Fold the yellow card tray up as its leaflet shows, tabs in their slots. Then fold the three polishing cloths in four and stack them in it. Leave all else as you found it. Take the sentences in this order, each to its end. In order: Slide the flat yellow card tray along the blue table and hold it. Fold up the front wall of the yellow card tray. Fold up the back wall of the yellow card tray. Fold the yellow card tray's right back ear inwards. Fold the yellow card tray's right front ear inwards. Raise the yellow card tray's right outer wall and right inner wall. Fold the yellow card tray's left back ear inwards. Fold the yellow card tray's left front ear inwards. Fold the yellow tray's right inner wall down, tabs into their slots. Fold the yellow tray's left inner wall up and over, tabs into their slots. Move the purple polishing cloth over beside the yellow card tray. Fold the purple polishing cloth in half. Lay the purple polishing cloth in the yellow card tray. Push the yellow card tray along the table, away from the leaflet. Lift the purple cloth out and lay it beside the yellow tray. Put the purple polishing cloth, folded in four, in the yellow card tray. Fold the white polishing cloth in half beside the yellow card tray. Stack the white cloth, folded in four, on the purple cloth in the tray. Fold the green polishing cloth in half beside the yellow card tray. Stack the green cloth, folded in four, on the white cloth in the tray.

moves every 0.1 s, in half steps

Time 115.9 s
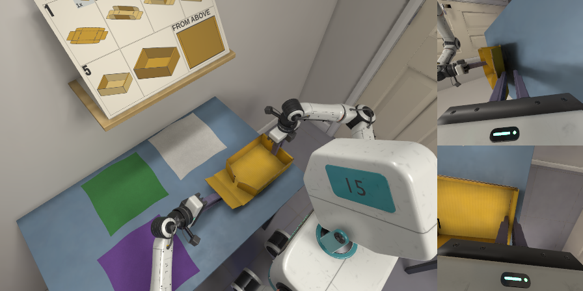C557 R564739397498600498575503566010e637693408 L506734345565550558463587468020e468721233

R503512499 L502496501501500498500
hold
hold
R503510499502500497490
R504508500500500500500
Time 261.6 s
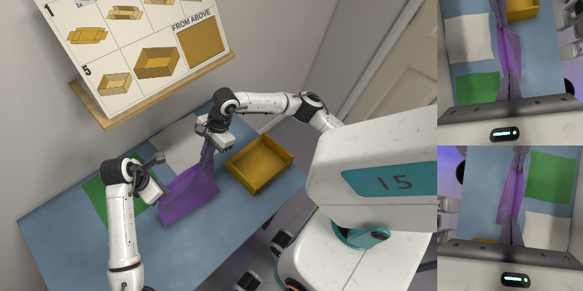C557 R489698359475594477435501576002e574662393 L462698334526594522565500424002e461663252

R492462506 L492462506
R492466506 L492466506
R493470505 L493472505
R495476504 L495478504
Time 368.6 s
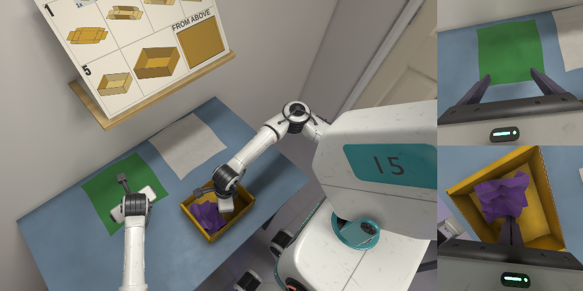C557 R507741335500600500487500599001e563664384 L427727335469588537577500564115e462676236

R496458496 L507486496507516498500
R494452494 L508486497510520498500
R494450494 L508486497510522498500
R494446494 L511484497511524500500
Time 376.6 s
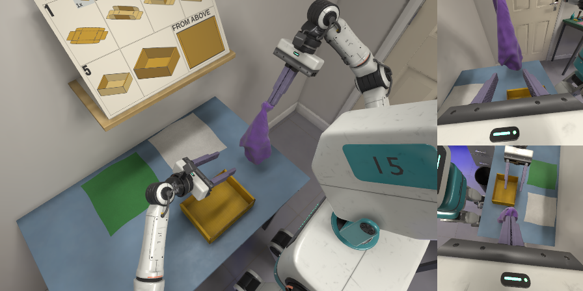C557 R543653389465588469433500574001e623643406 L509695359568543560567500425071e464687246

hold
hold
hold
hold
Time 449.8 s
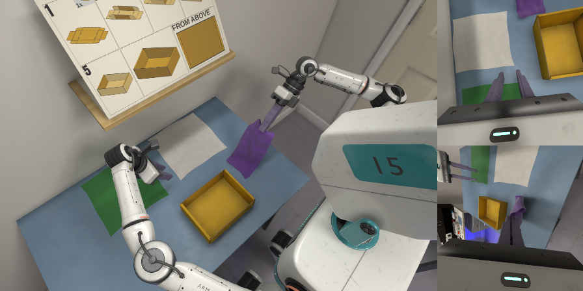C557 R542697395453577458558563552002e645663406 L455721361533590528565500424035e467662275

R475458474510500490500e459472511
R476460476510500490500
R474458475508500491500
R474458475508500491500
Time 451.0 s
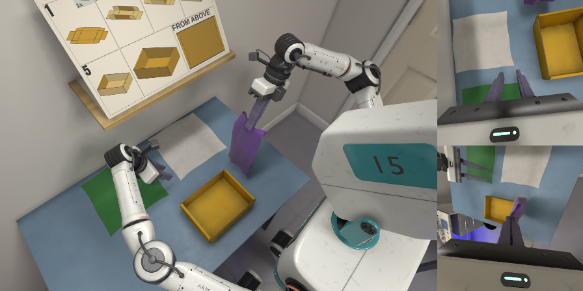C557 R526670377471592474569539562002e612641405 L455721361533590528565500424035e467662275

R478472462506500494500
R479480458
R481486454501500499500
R479492449501500499500
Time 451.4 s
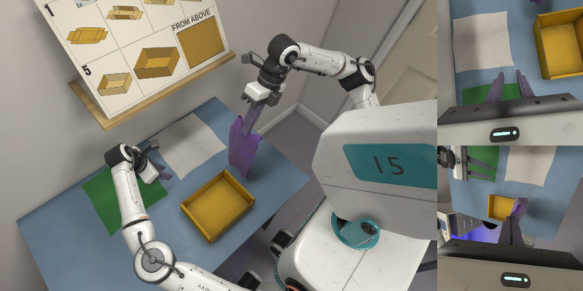C557 R522665367474594477570535562002e604635402 L455721361533590528565500424035e467662275

R479496447501500499500e471476481
R481498445501500499500
R482498447501500499500
R482498449501500499500
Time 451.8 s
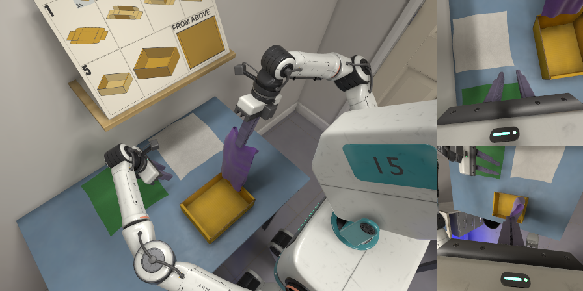C557 R517664356475594478570533563002e597631397 L455721361533590528565500424035e467662275

R485500455501502499500
R487500459500502497500
R487500465
R488498469
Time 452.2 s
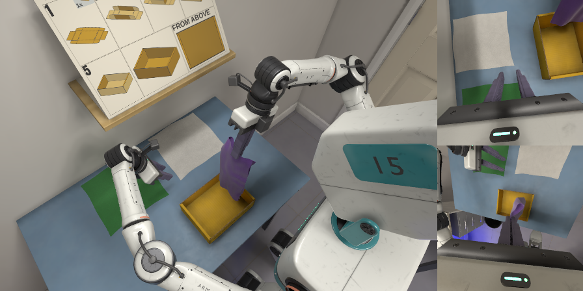C557 R514664346477595479572531562002e591628394 L455721361533590528565500424035e467662275

R493498482
hold
hold
hold
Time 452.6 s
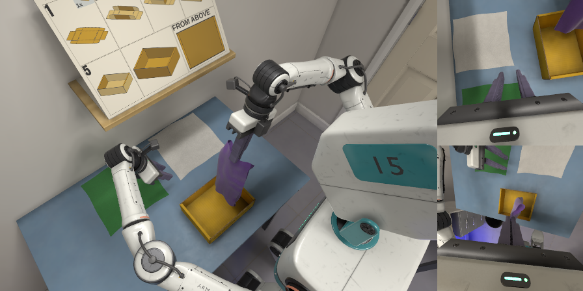C557 R513664344477595479572532562002e590627393 L455721361533590528565500424035e467662275

R500500500501500499500
hold
hold
hold
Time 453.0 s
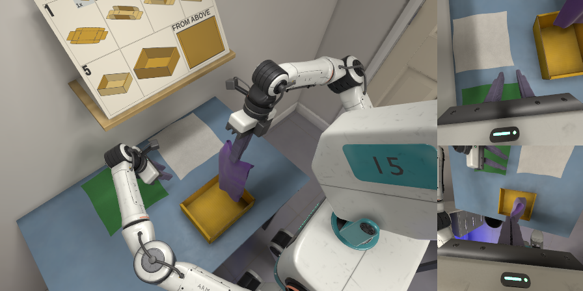C557 R513664344477595479572531563002e589627392 L455721361533590528565500424035e467662275

hold
hold
hold
hold
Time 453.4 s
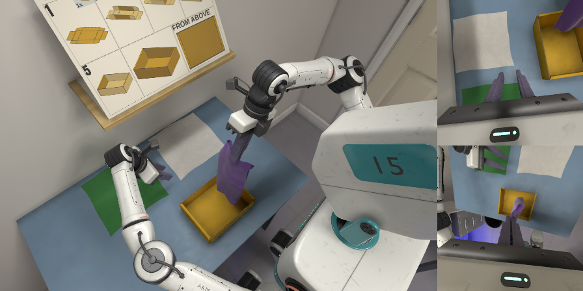C557 R513664344477595479572531563002e589627392 L455721361533590528565500424035e467662275

hold
hold
hold
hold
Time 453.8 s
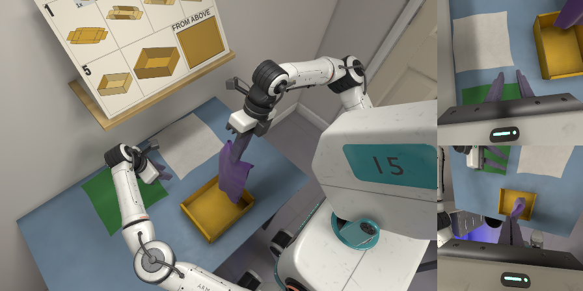C557 R513664344477595479572531563002e590627392 L455721361533590528565500424035e467662275

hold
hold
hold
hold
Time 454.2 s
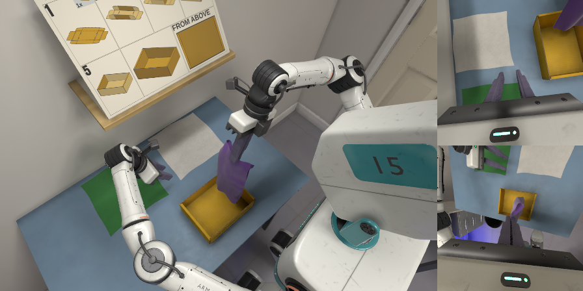C557 R513664344477595479572531563002e590627392 L455721361533590528565500424035e467662275

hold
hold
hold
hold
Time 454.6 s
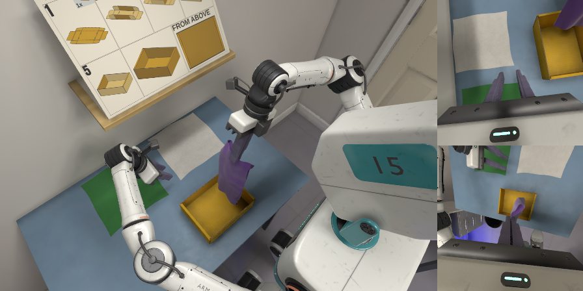C557 R513664344477595479572531563002e590627392 L455721361533590528565500424035e467662275

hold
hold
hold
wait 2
R501502501
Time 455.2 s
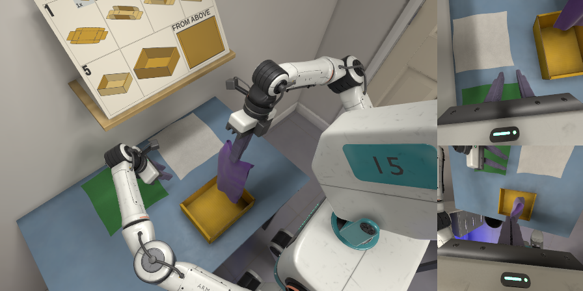C557 R513664344477595479572531563002e590627392 L455721361533590528565500424035e467662275

R503510503
R506518506
R507524507501500499500
R509530508
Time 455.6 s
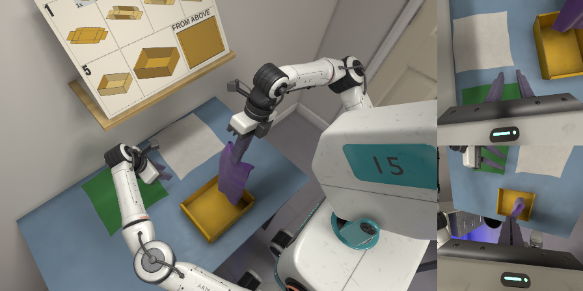C557 R514667345477595480572530563002e591629394 L455721361533590528565500424035e467662275

R507534510501500499500
R507534510503500497500
R504536504
R500538500504500499500
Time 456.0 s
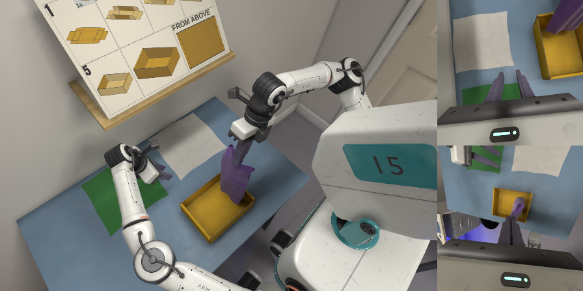C557 R516675347479596481572528563002e592632396 L455721361533590528565500424035e467662275

R494536494
R490532490501500499500
R486530486501500496500
R480528483
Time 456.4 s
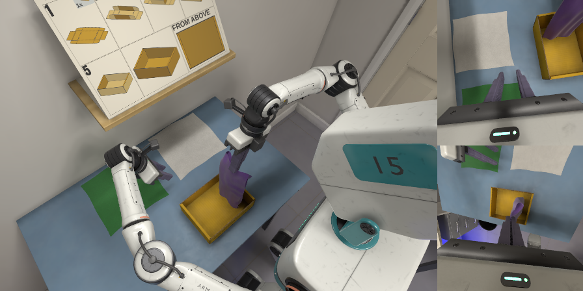C557 R514682345481597483573526564002e589634395 L455721361533590528565500424035e467662275

R477528481
R477528481
R477526481501500501500
R477526481
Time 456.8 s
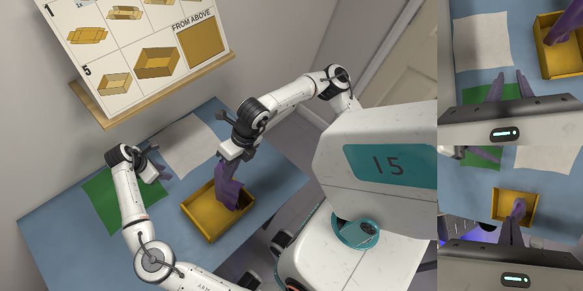C557 R509689341481597484573525564002e583636393 L455721361533590528565500424035e467662275

R478528479
R478528482
R478528482
R477528481
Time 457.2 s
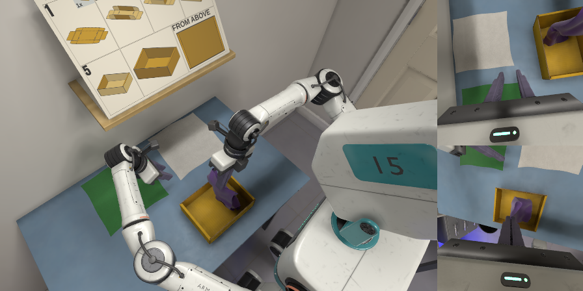C557 R504695336481597484573525564002e577638390 L455721361533590528565500424035e467662275

R477528481
R480530481499500501500
R478530482
R478530482499500501500
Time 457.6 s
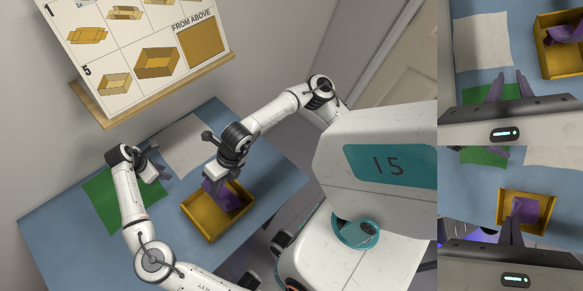C557 R499701332480597483573526564002e572641388 L455721361533590528565500424035e467662275

R480530481497500503500
R481530482
R481530485497500503500
R481530485496500504500
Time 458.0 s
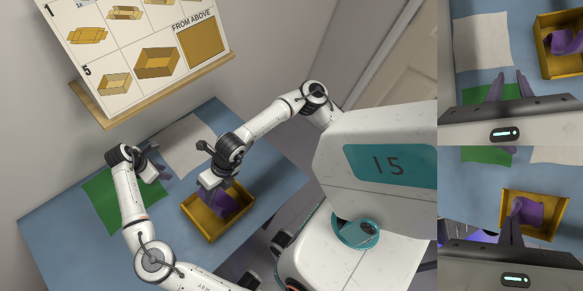C557 R494708328479596482572528563002e569645386 L455721361533590528565500424035e467662275

R486528489497500506500
R490526490497500506500
R493522493496500504500
R496518496496500504500
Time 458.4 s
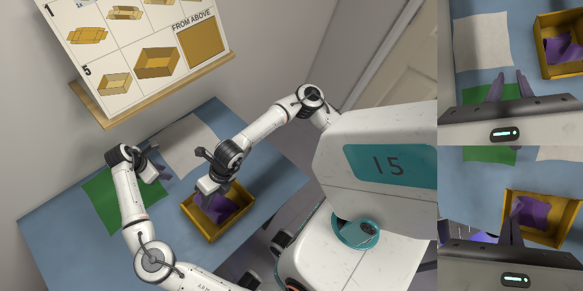C557 R492714326476595479571532563002e568648386 L455721361533590528565500424035e467662275

R499510499
R500504500
hold
hold
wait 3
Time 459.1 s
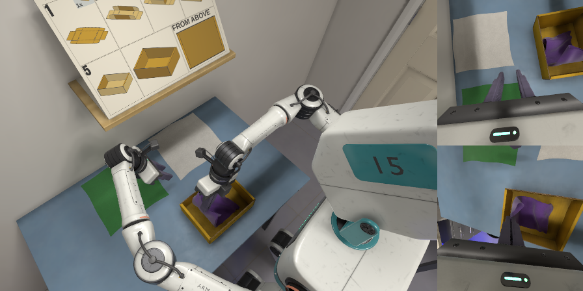C557 R492715326474594478571534562002e568649387 L455721361533590528565500424035e467662275

R500494500
R500488500501500499500
R500482500
R500480500501500496500
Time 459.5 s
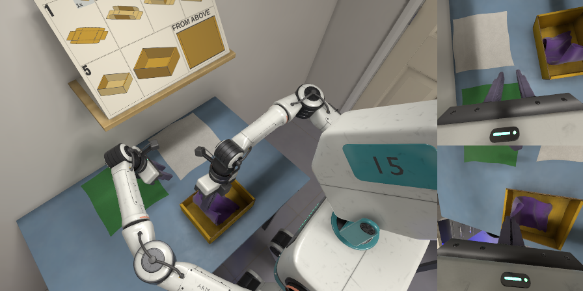C557 R492713326475595479571533562002e568648386 L455721361533590528565500424035e467662275

R500476500501500496500
R500474500503500497500
R500474500503500497500
R501474501503500497500
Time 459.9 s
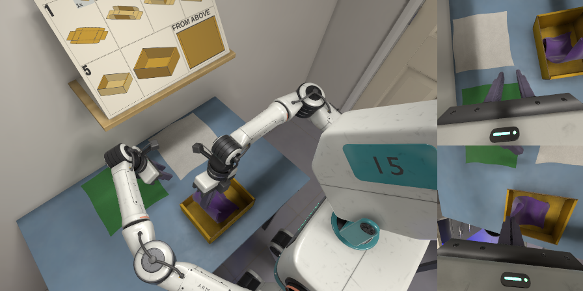C557 R492707326478596480572530563002e567645384 L455721361533590528565500424035e467662275

R501476499503500497500
R500478500
R500482500500500497500
R501488501500500497500
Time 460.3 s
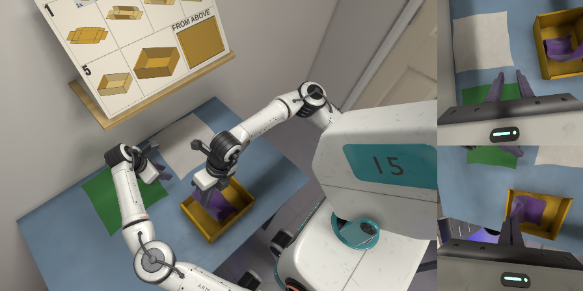C557 R492702326480596481572528563002e566643383 L455721361533590528565500424035e467662275

hold
hold
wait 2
R503494503
R507486507501500499500
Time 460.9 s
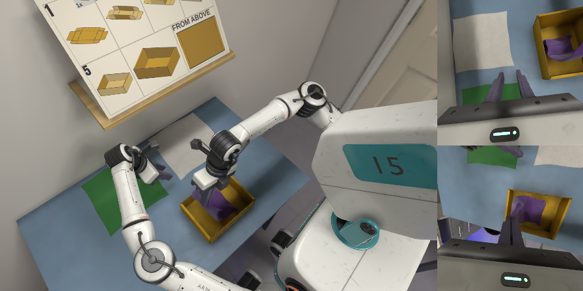C557 R492702326480596481572527563002e567642383 L455721361533590528565500424035e467662275

R510480510
R513478510501500499500
R514478511
R514478514501500499500
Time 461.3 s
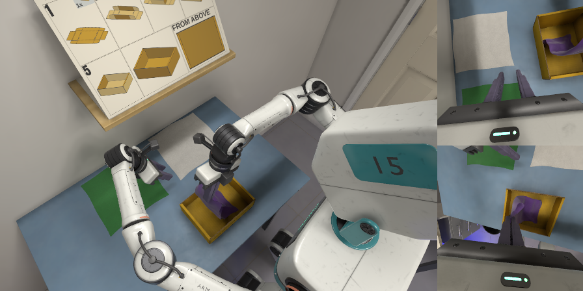C557 R495697328480596482573526564002e569640384 L455721361533590528565500424035e467662275

R514476514503500497500
R516474512
R517474514
R516474515501500499500
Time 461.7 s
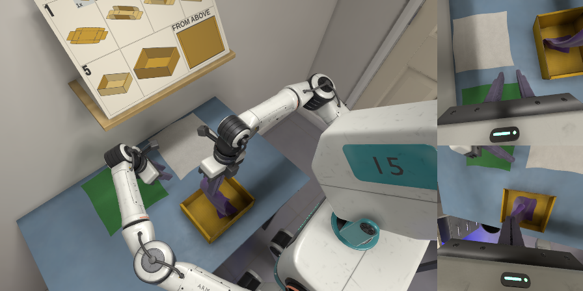C557 R498691331481597483573525564002e572637385 L455721361533590528565500424035e467662275

R516474515503500497500
R517476514503500497500
R519478515503500497500
R519478515
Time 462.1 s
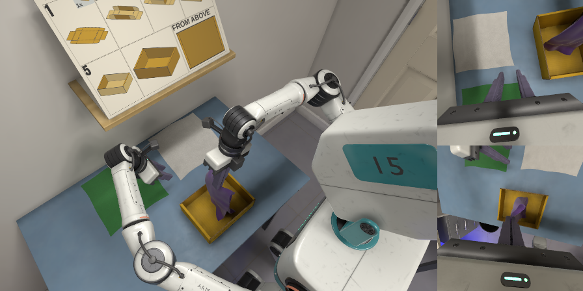C557 R502686335483597485573523564002e575634386 L455721361533590528565500424035e467662275

R520478517501500499500
R520478517503500497500
R519480518
R520482519503500497500
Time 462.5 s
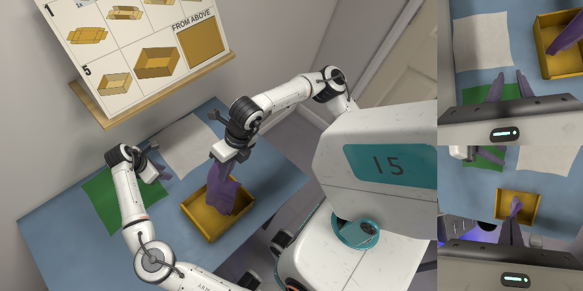C557 R506681338484598487574521564002e578632388 L455721361533590528565500424035e467662275

R523484519503500497500
R523484519503500497500
R523488519501500496500
R524492521501500496500e520490508
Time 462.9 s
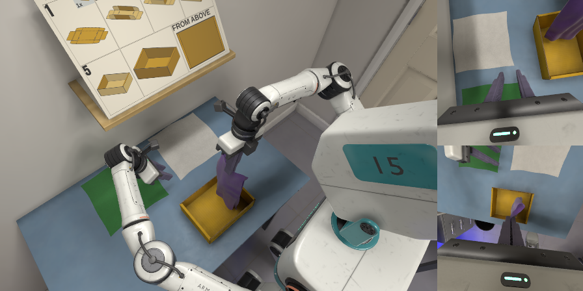C557 R511678343486598488574518565002e582630390 L455721361533590528565500424035e467662275

R524494521
R523494519
R519496518
R517498517
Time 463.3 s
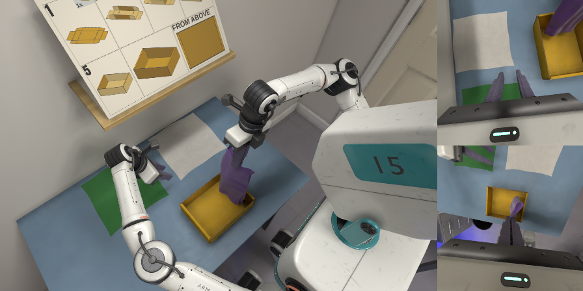C557 R516677347487598488574518565002e587630393 L455721361533590528565500424035e467662275

R517500514
R514502511
R509500508
R503500503
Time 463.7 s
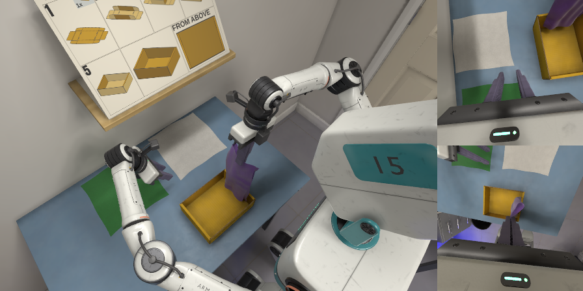C557 R519677350487598488574518565002e590630395 L455721361533590528565500424035e467662275

hold
hold
hold
hold
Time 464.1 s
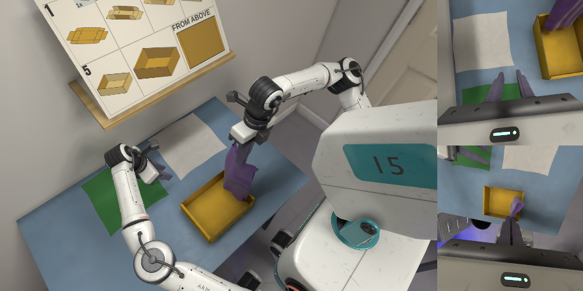C557 R519677350487598489574517565002e590630395 L455721361533590528565500424035e467662275

hold
hold
hold
hold
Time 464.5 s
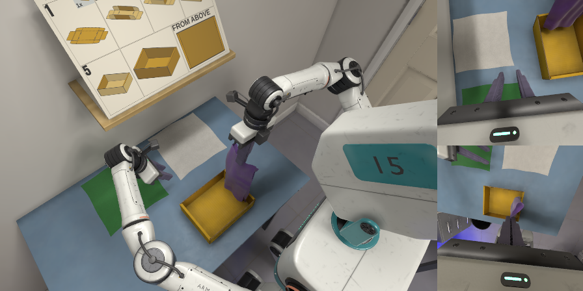C557 R519677350487598489574517565002e590630394 L455721361533590528565500424035e467662275

hold
R499504499
R496508499
R494512497
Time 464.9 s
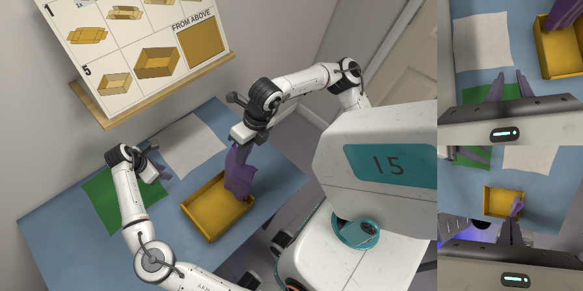C557 R519678349487598489574517565002e590631394 L455721361533590528565500424035e467662275

R493514496
R491516492
R488516489
R486514486
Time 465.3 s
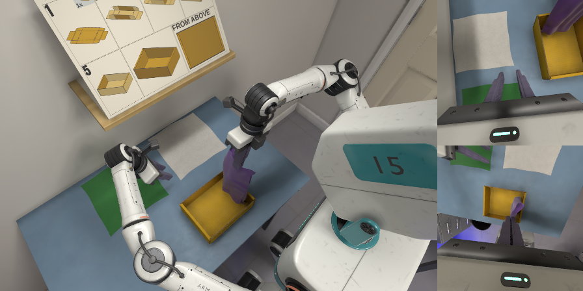C557 R517681348487598489574517565002e588632394 L455721361533590528565500424035e467662275

R483512486
R481512485
R478510482
R477508481501500501500
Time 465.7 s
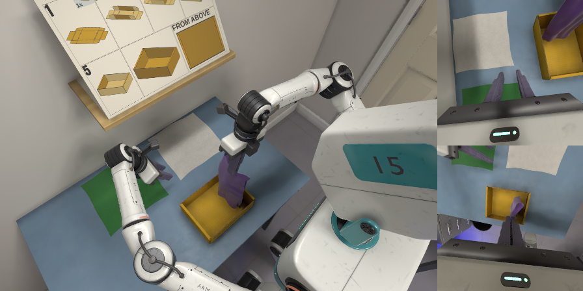C557 R513684344487599488574517565002e583632392 L455721361533590528565500424035e467662275

R476506479
R476506479
R477508478
R476508479
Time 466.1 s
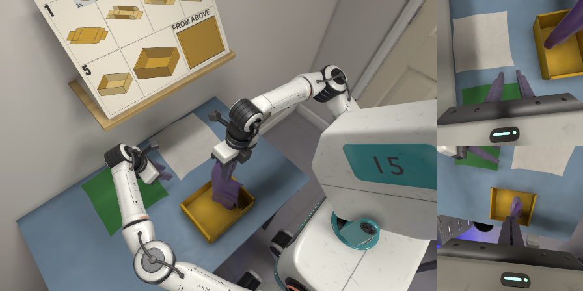C557 R507685340487599489574517565002e578632388 L455721361533590528565500424035e467662275

R476508479
R476510479
R477514481
R477518481
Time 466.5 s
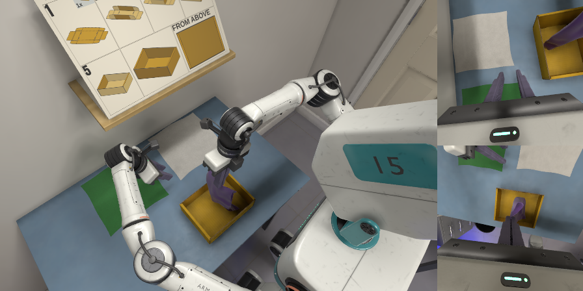C557 R502688335487599489574517565002e572633384 L455721361533590528565500424035e467662275

R478520482
R480522481499500501500
R480524481497500503500
R480526483496500504500
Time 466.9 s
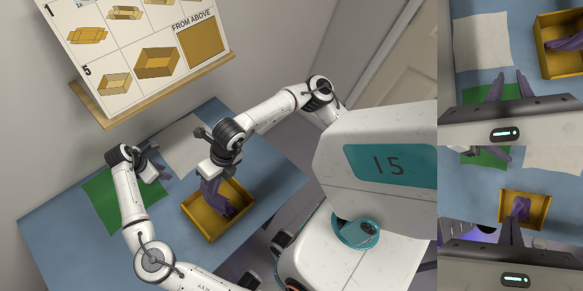C557 R497693331486598488574518565002e568635381 L455721361533590528565500424035e467662275

R481530485496500504500
R483530486499500504500
R486530486499500504500
R487532488496500504500
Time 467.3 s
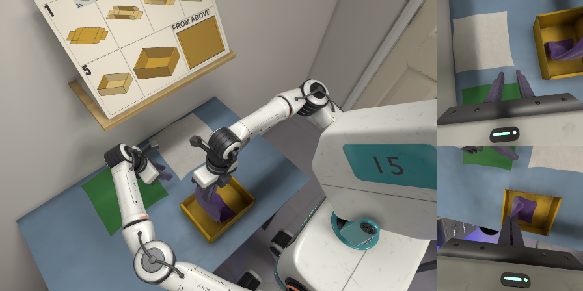C557 R494699328483598486573522564002e566639380 L455721361533590528565500424035e467662275

R489534492496500504500
R493534493497500503500
R494532494497500503500
R497530497496500504500
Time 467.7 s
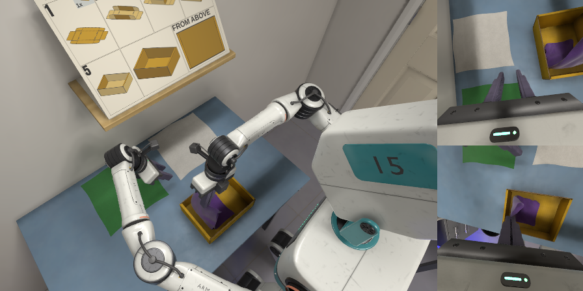C557 R492707326481597484573525564002e565643381 L455721361533590528565500424035e467662275

R500528500
R501522501497500503500
R501516501497500503500
R501508501
